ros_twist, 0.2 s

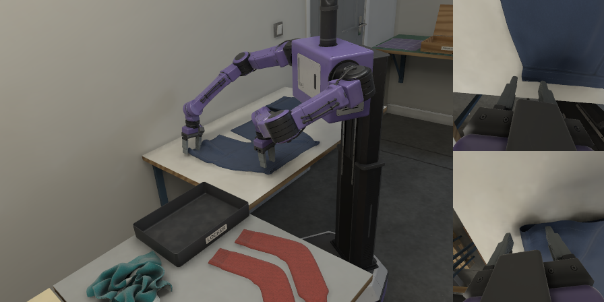R 574 -389 22, 18 4 -98, -86 -49 -17, 70. L 295 -52 62, -6 -3 -100, -87 -49 7, 46. Base. Camera 759 1355 900, -18 -87 -46, -96 25 -10

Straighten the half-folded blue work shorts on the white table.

right_twist: {linear: {x: -0.061, y: -0.038, z: 0.000}, angular: {x: 0.00, y: 0.00, z: 0.00}}
right_gripper: {position: 0.070}
left_twist: {linear: {x: 0.000, y: 0.000, z: 0.000}, angular: {x: 0.00, y: 0.00, z: 0.00}}
left_gripper: {position: 0.046}
cmd_vel: {linear: {x: 0.000, y: 0.000}, angular: {z: 0.00}}
